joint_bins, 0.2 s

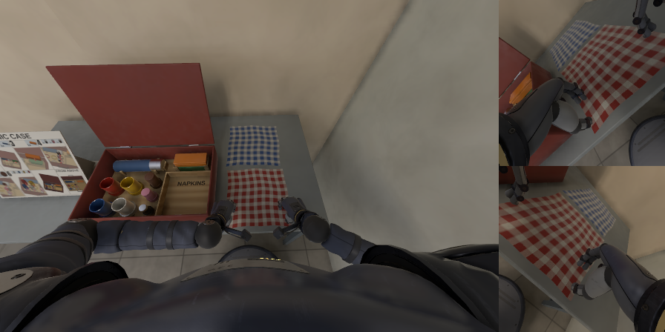R joints -14 44 -44 127 -10 -60 53, 305 -159 46, 0 0 -100, 98 20 0, 37, tips 15 21 124, 24 73 125, 6 73 125, -10 40 66, -21 39 60. L joints 30 37 -95 123 -10 -78 84, 306 66 46, 0 0 -100, -97 23 0, 38, tips 15 -20 125, 24 -73 125, 6 -73 125, -10 -41 66, -21 -40 60. Torso joints 830. Base. Head -3 58. Camera 119 -4 727, 53 -3 -85, -5 -100 0

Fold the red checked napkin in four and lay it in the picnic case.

126 127 125 121 121 135 134 100 128 128 128 128 128 128 128 128 128 128 128 128 128 128 128 124 126 126 121 122 132 131 101 128 128 128 128 128 128 128 128 128 128 128 128 128 128 128 128 128 128 128 128 128
